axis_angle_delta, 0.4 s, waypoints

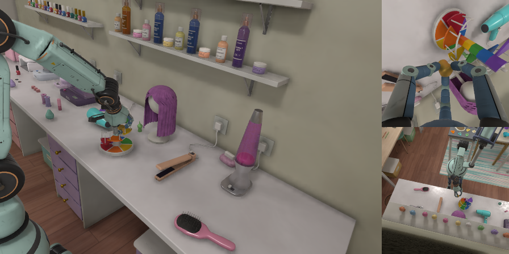R 428 8 175, 49 26 -83, 74 38 56, 23, tips 0 -20 146, 18 10 146, -16 9 146. Base. Camera -224 -682 693, 78 43 -46, 53 -84 12

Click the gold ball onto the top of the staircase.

position: 3.6 5.7 6.9; rotation: -0.01 0.29 -0.96 5.2; gripper: 0.8; thumb: 0.0 1.0 -0.5; index: -1.6 -0.9 -0.8; middle: 1.5 -0.8 -0.8
base: 0.0 0.0 0.0
